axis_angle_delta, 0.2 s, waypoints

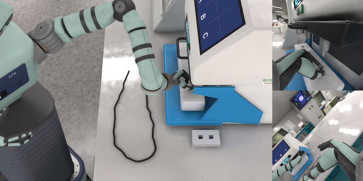R 421 -93 398, -13 98 -13, 94 8 -34, 81, tips 13 -10 103, 18 89 104, 3 90 105. L 564 527 123, 63 42 -66, 56 -83 0, 7, tips 13 -24 105, 13 -50 105, 5 -36 61. Camera 1123 -269 1364, -45 40 -80, 70 72 -3

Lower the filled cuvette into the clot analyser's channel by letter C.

right position: 0.0 0.0 0.0; rotation: -0.13 -0.98 0.12 0.1
left position: 0.0 -0.1 -0.3; gripper: 0.4; thumb: 0.0 -0.2 0.0; index: 0.0 0.1 0.0; middle: 0.0 0.0 0.0
